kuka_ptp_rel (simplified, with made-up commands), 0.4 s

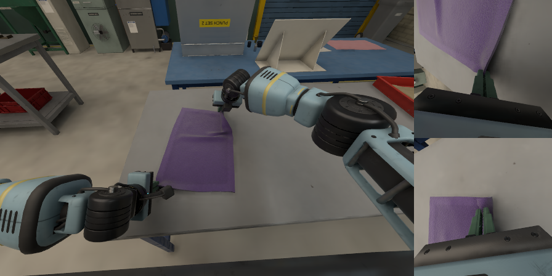R joints 115 11 -97 49 -101 54 -136, 759 -98 54, 48 14 -87, 2 -99 -15, 5. L joints 99 47 -99 142 26 -87 3, 416 154 21, 60 -7 -80, -79 8 -60, 3. Torso joints 379. Base. Head -3 48. Camera 203 -4 480, 67 -3 -74, -5 -100 0

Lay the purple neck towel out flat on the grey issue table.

R: PTP_REL {A1 -3.90, A2 6.27, A3 7.66, A4 -0.06, A5 8.94, A6 -5.25, A7 -9.19}
R: GRIP(1.6)
L: PTP_REL {A1 -0.01, A2 0.11, A3 -0.01, A4 0.02, A5 -0.03, A6 0.10, A7 -0.03}
L: GRIP(3.4)
